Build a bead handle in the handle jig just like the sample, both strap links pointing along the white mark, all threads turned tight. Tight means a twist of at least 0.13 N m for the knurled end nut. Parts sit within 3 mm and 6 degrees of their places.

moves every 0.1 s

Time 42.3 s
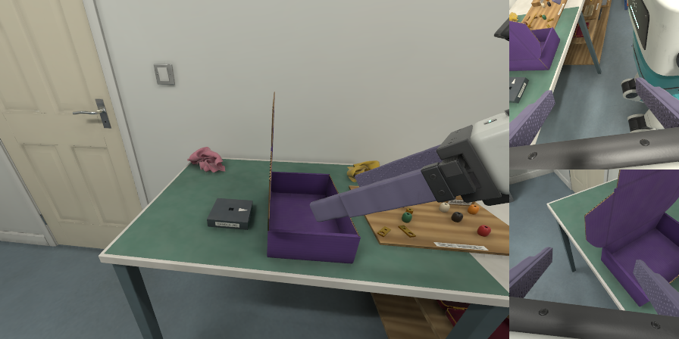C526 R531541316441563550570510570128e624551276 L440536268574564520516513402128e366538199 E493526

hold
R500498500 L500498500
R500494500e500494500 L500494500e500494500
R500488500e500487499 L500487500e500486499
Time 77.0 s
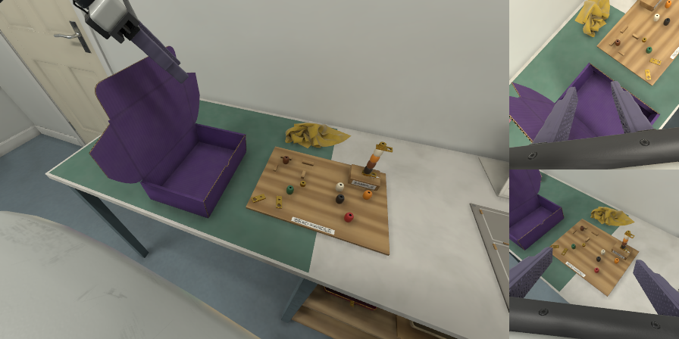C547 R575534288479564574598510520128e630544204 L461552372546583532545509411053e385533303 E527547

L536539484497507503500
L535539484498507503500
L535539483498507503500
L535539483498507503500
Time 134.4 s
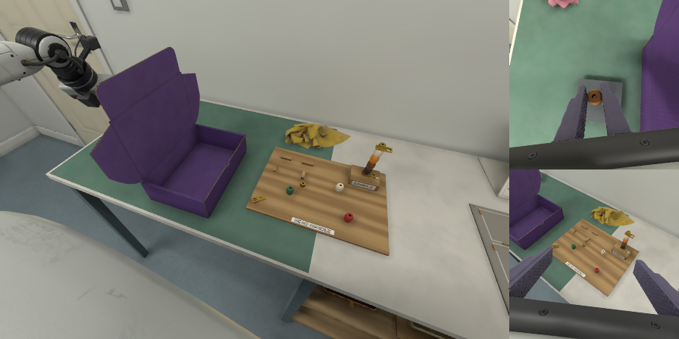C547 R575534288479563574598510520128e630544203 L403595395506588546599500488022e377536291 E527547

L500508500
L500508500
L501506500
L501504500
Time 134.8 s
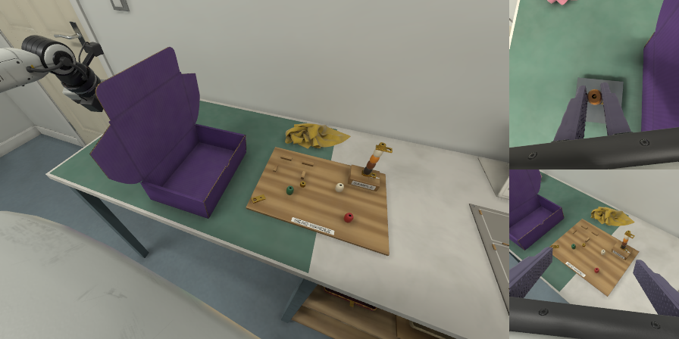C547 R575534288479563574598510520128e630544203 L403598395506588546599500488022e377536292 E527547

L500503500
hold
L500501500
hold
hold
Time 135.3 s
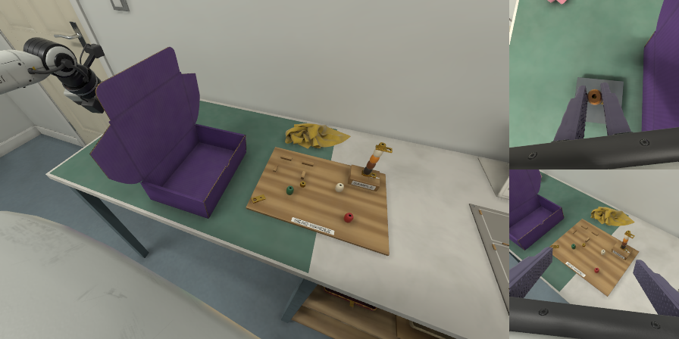C547 R575534288479563574598510520128e630544203 L403599395506588546599500488022e377536292 E527547

L500505500
L500511500
L500520500
L500527500
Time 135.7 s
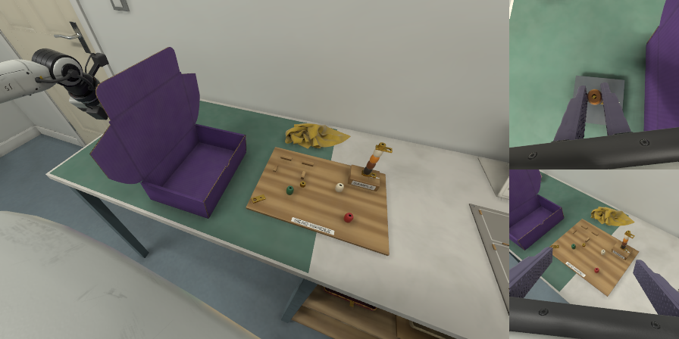C547 R575534288479563574598510520128e630544203 L403606395506589546599500488022e377536292 E527547

L500525500
L500519500
L500512500
L500506500500500500513
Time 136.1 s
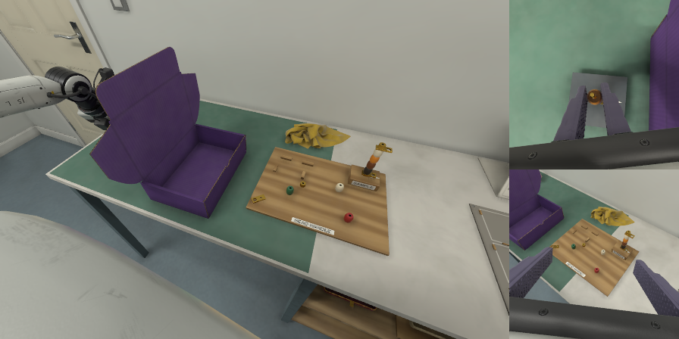C547 R575534288479563574598510520128e630544203 L403613395506588546599500488022e378537293 E527547

hold
hold
hold
hold
hold
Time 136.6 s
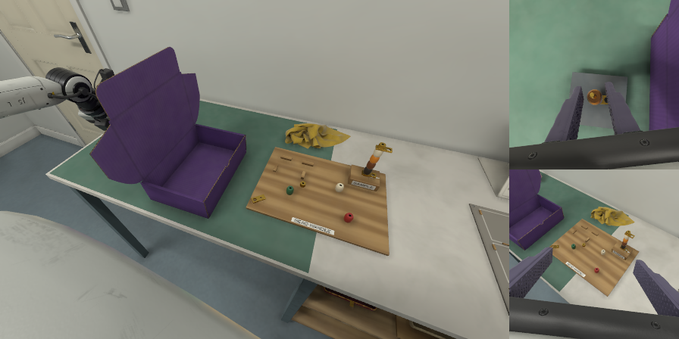C547 R575534288479563574598510520128e630544203 L403613395506588546599500488035e378537293 E527547

L500494500
L500487499
L500475500
L500463500
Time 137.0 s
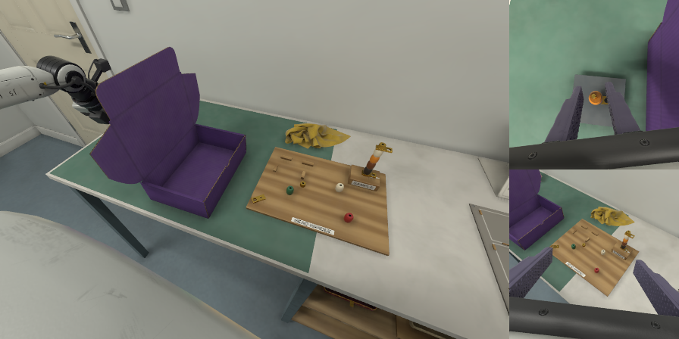C547 R575534288479564574598510520128e630544203 L403605395506588546599500488035e377537292 E527547

L500453500
L500448500500501500500
L501446499500502500500
L501446499499502500500
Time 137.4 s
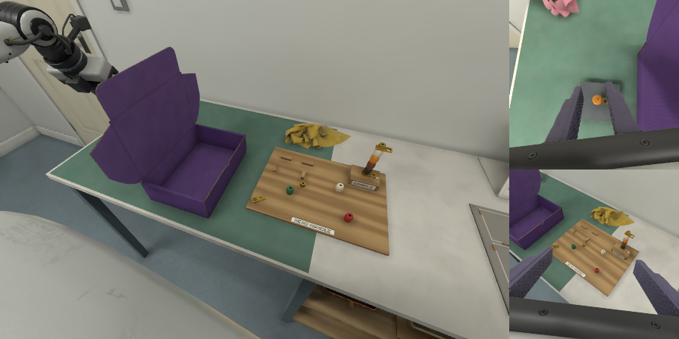C547 R575534288479563574598509520128e630544203 L404582394507588546599500486035e377535292 E527547

L501447500499502500500
L502447500500503500500
L501446500500503500500
Re501500500 L502447499500503500500e514492520
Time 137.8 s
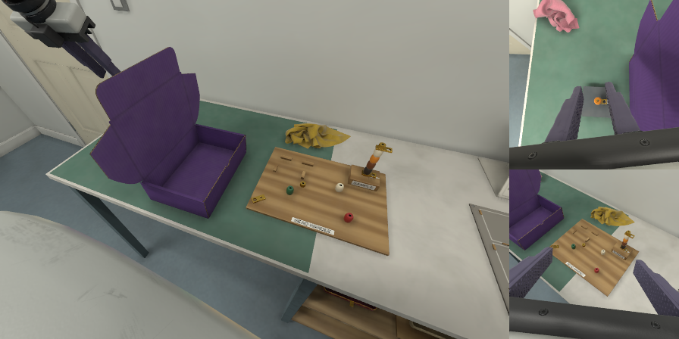C547 R575534288479563574598509520128e630544203 L404558394509588546598499481035e381535298 E527547

L505451498500503501500
L510454496500502501500
L521467492500502500500
L531479489500503500500
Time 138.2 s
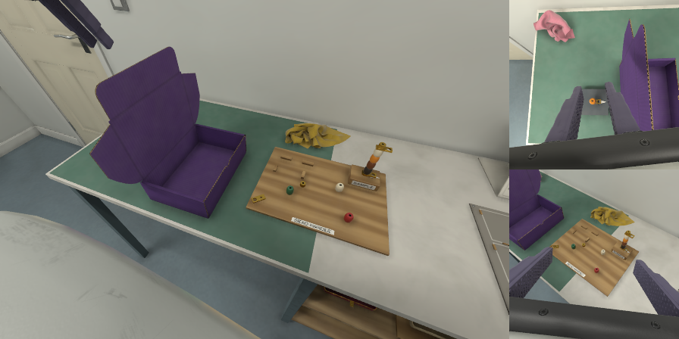C547 R575534288479564574598510520128e630544203 L411541391511588545597500478035e387530305 E527547

L540489485500503501500
L548497482500503500500
L551501481500503500500
L551502481499503500500
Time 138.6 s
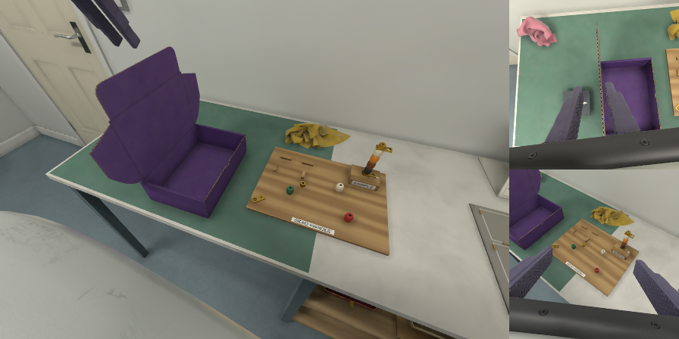C547 R575534288479564574598509520128e630544203 L432539384512588545596501473035e390530308 E527547

L551506482499503499500
L550511485499503499500e509499508
L548518488499503500500
L547523490500503500500
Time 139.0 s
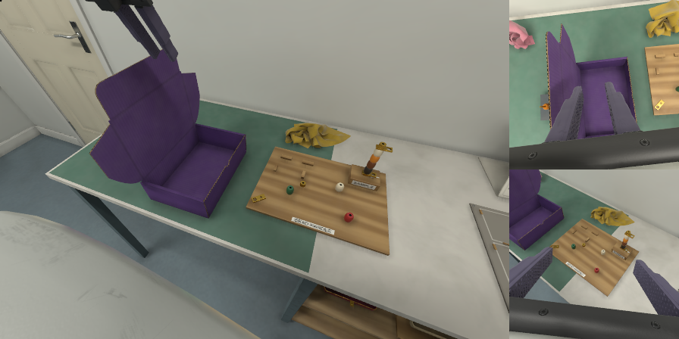C547 R575534288479564574598509520128e630544204 L453545377513589544595501469035e394530312 E527547

L546527492500503499500
L545529493500503499500
L545529492499503499500
L546529492499503500500
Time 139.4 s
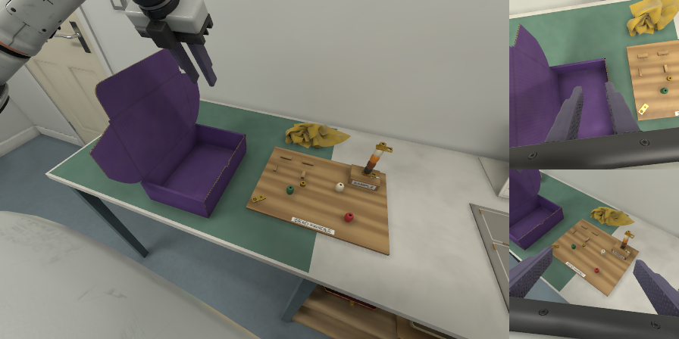C547 R575534288479564574598509520128e630544204 L473557374516589543594500466035e401533318 E527547

L546529493500503500500
L546529493500503499500
L545529493500503499500
L545529492500503500500
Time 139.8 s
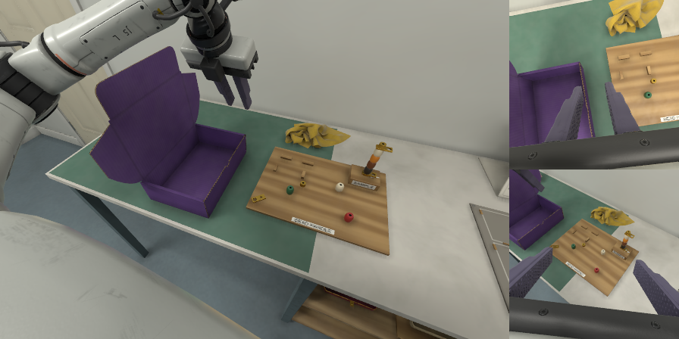C547 R575534288479564574598509520128e630544204 L494570371517589543592500462035e412537324 E527547

L546529492500503500500e531509512
L546529493500503499500e530507510
L545529493500503499500e533509509
L545529493500503500500e534514507
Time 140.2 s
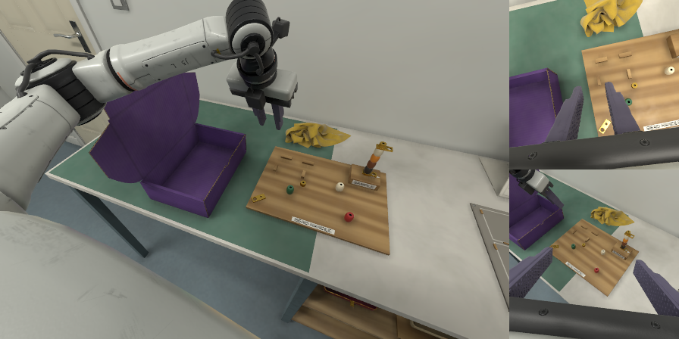C547 R575533288479564574598509520128e630543204 L514583368519589541591500458035e427540329 E527547

L545529493501503500500e536514505
L545529492501503499500
L546529492500503499500
L546529493500503500500
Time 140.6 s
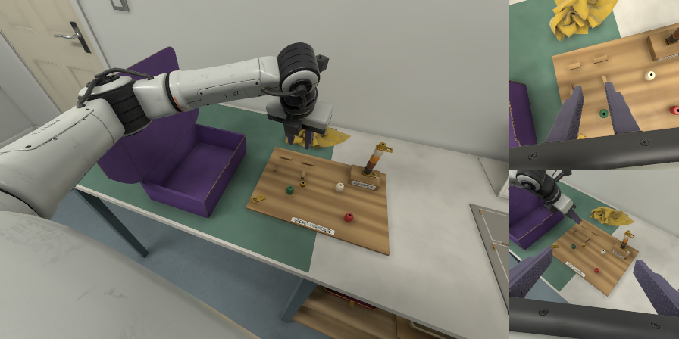C547 R575534288479564574598509520128e630544203 L534596365521589540589500454035e444547331 E527547

L545528493501503500500
L545529493501503499500
L545529493500503499500
L545529493500504499500
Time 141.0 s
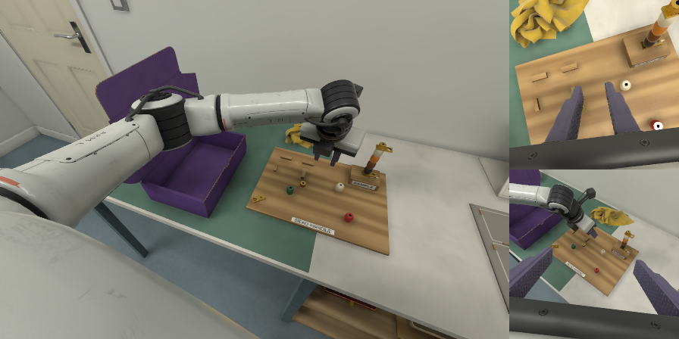C547 R575534288479564574598509520128e630544203 L554610361523589539587500450035e462552328 E527547

L541528494501505499500
L536528494500506500500
L526526496500508500500
L516522498501509499500
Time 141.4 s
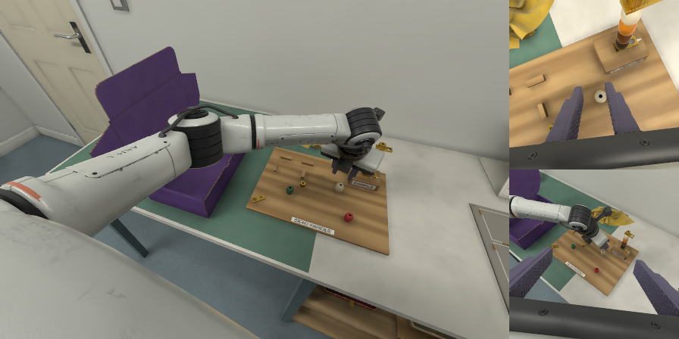C547 R575534288479564574598509520128e630544204 L568621359526589537581501441035e476557322 E527547

L507516500501508499500
L503509500500506499500
L500504500
hold
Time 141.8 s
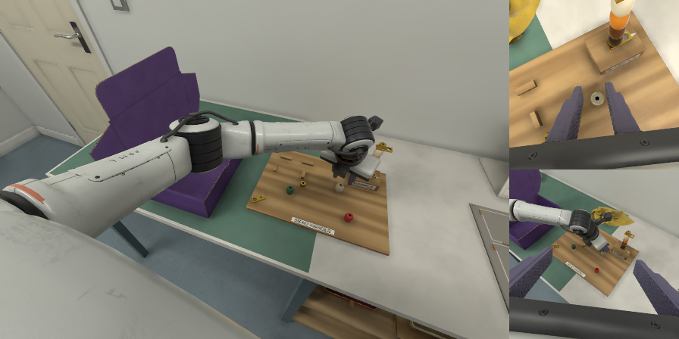C547 R575534288479564574598510520128e630544203 L569625359529589535577500436035e476559321 E527547

hold
hold
L500504500
L500509499
L500515499
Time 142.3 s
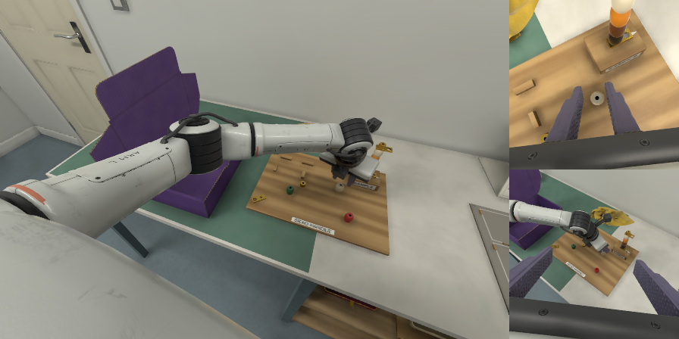C547 R575534288479564574598510520128e630544203 L569627359530589535577500436035e476560321 E527547

L501518499
L501516498500501500500
L500511498
hold
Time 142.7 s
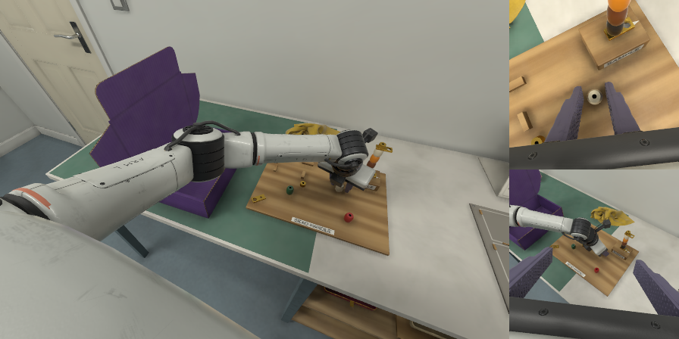C547 R575534288479564574598510520128e630544203 L570634358530589535576500435035e477563319 E527547

L500501500
hold
hold
L500500500500500500465
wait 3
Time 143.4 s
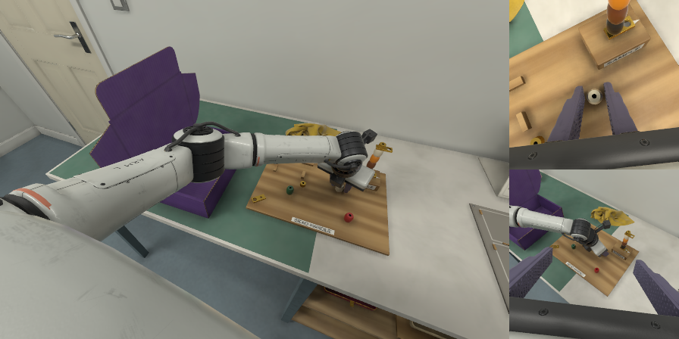C547 R575534288479563574598510520128e630544203 L570634358530589535576500435023e477563319 E527547

hold
hold
L500497500
L500492500
L496483501
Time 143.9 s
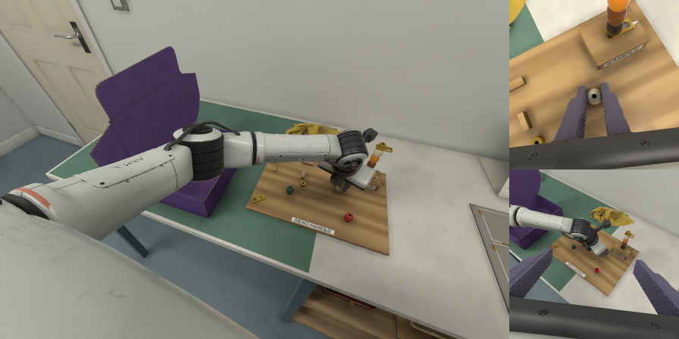C547 R575534288479563574598510520128e630544203 L570632358530589535576500435022e476563320 E527547

L491474502500499500500
L482468503
L472466505500498501500
L465465506500497501500
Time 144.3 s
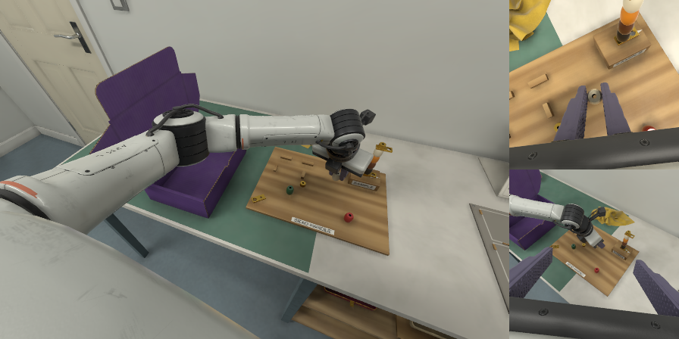C547 R575534288479563574598510520128e630544203 L562619359529589536577500437022e468557325 E527547

L460467507499497500500
L457469507499497500500
L457468508499497501500
L457468508499497501500
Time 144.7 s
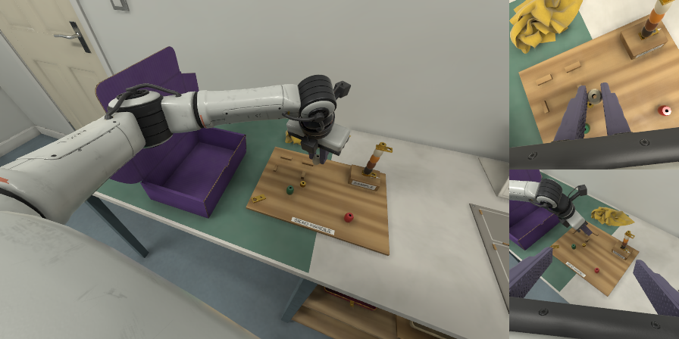C547 R575534288479563574598510520128e630544203 L544604362528589537580500440022e451552330 E527547

L457469507500497501500
L456469507500497501500
L456469508499497501500
L457468508499497500500
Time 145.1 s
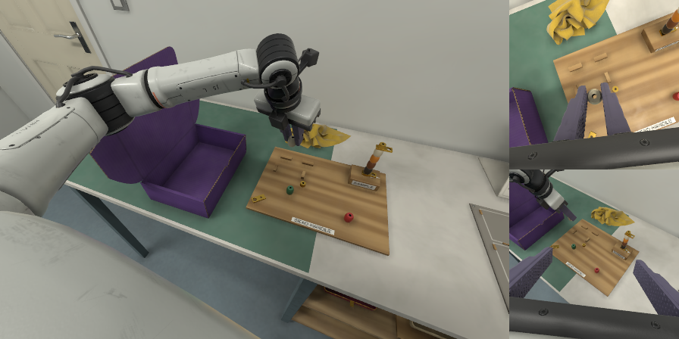C547 R575534288479563574598510520128e630544203 L525590365526589538583500444022e434546330 E527547

L457469507500497500500
L457469507500497501500e466484493
L457469508499497501500e469482492
L457468508499497501500
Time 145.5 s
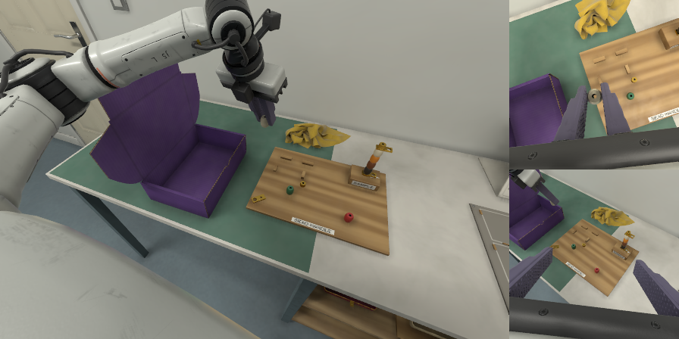C547 R575534288479563574598510520128e630544203 L506576369524589539585500447022e419539327 E527547

L457468507500497500500
L457468507500497500500
L457469508500497501500
L457469508500497501500
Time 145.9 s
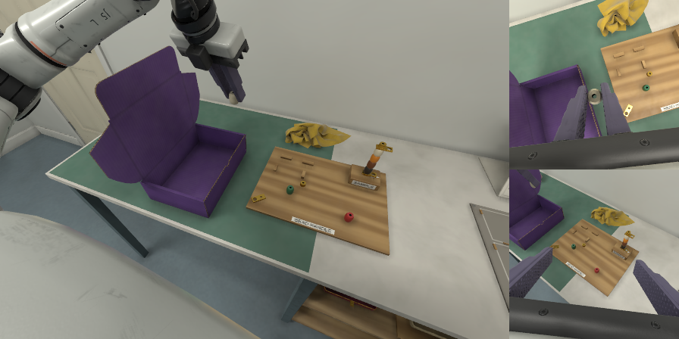C547 R575533288479563574598510520128e630544204 L487562372523589540587500451022e407534322 E527547

L457469507500497500500
L457468507499497500500
L457469508499497501500
L458469508500497501500
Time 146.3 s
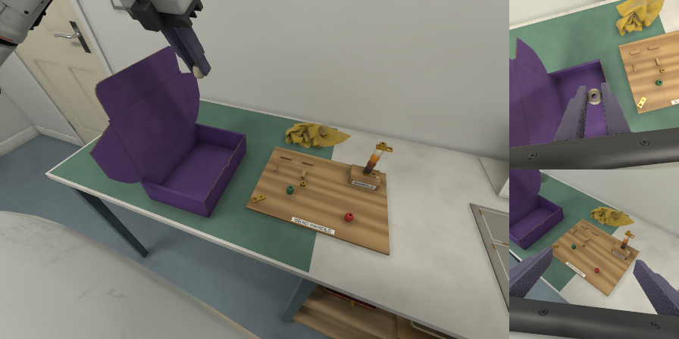C547 R575533288479563574598510520128e630544204 L468548375521589540589499455022e400530317 E527547

L458468507501497500500
L456470508500497500500
L456474509500497501500
L455480512500497501500
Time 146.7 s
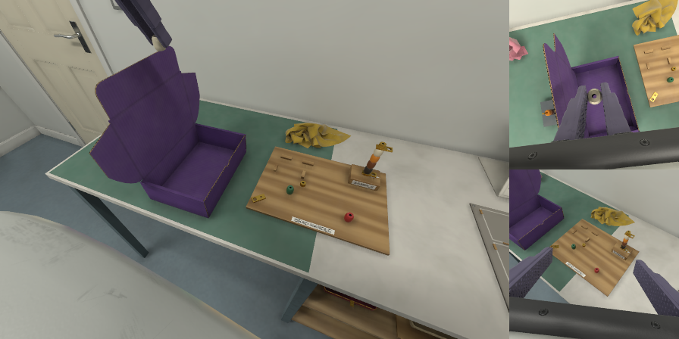C547 R575533288479563574598510520128e630544204 L449535378520589541591499458022e396527313 E527547

L453486515501496501500
L453495516
L454504517500497500500
L460514516500496500500
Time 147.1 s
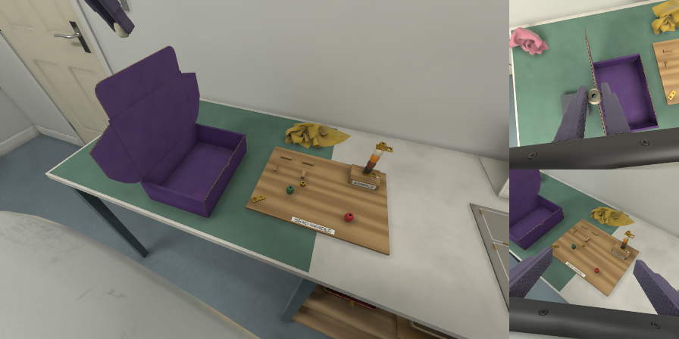C547 R575533288479563574598510520128e630544204 L428532385518589542593499462022e393527310 E527547

L467526513501496501500
L475537510501497501500
L480545508500497500500
L483549507500497500500
